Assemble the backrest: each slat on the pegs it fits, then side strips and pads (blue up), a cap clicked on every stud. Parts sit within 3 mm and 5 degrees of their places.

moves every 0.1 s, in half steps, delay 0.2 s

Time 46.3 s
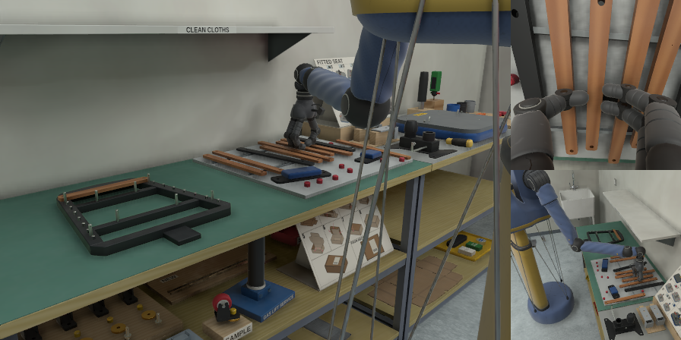C516 R544602673500600500427500431019t500477659i515519660m485519660e570543545

R501494498t500503499i500497499m500497499
Rt500503499
R501494498i500496499m500496499
hold
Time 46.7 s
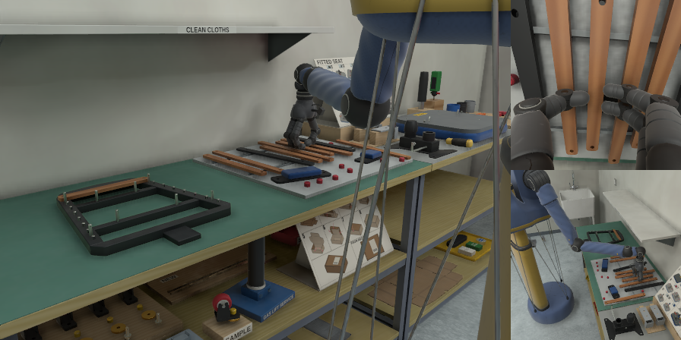C516 R544602673500600499427500431019t500478658i515520659m485520659e570543545

Rt500504498
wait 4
R501494498
hold
hold
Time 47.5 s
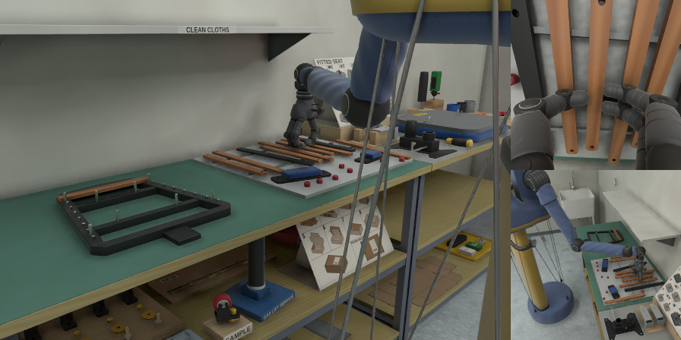C516 R544602673500600499427500431019t500478658i515519660m485519660e570543545

hold
R502480496
R500462496500502500500
R489448486500504500500
R476444476500508500500
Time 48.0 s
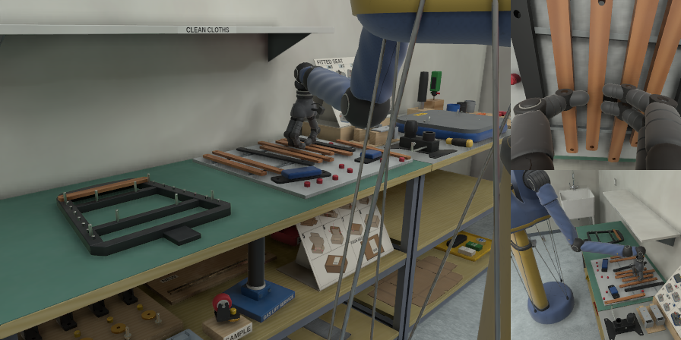C516 R544600673500600500427500431019t500478658i515519660m485519660e570543545

R454456457500514500500e494506484
R435476439500520500500
R427490429498524499500
R425496428498526499500
